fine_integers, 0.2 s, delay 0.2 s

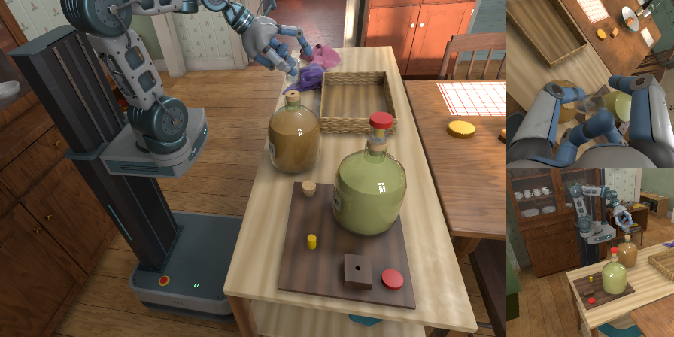R 484 95 347, 66 13 -74, 19 -98 0, 34, tips 0 -25 157, 56 0 158, 0 28 157, 24 0 98. Base. Camera 590 -712 705, -23 71 -66, 97 21 -12
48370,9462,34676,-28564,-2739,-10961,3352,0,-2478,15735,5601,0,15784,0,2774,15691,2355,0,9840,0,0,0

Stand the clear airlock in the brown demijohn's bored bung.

47799,10767,33411,-28346,-3438,-10881,1902,0,-1750,15438,5570,0,15781,0,1418,15167,2351,0,9897,0,0,2
